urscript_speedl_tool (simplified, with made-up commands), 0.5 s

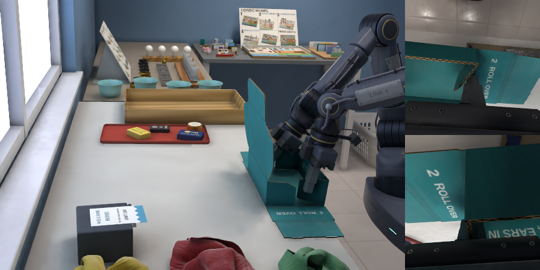R 213 572 1413, -57 82 -8, 14 0 -99, 2. L 294 543 1194, -17 99 -3, 14 0 -99, 0. Base. Camera 596, 1 33 94, 100 -4 0

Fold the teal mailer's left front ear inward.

right: speedl(in_tool([0.000, -0.001, 0.000, 0.00, 0.00, 0.00]), a=5)
right: rq_move(255)
left: speedl(in_tool([0.042, -0.075, -0.008, 0.00, 0.00, 0.00]), a=5)
left: rq_move(255)
set_base([0.000, 0.000, 0.000])
